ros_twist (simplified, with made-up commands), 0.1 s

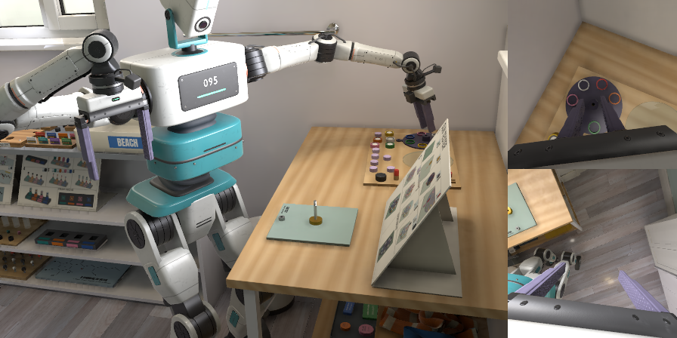R 262 -359 304, 0 0 -100, 0 -100 0, 128. L 339 820 68, 14 29 -95, 90 -44 0, 38. Base. Camera 1287 -889 748, -68 61 -40, 69 72 -7

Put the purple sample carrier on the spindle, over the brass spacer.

right_twist: {linear: {x: 0.000, y: 0.000, z: 0.000}, angular: {x: 0.00, y: 0.00, z: 0.00}}
right_gripper: {position: 0.128}
left_twist: {linear: {x: -0.002, y: -0.010, z: -0.060}, angular: {x: 0.00, y: 0.00, z: 0.00}}
left_gripper: {position: 0.038}
cmd_vel: {linear: {x: 0.000, y: 0.000}, angular: {z: 0.00}}
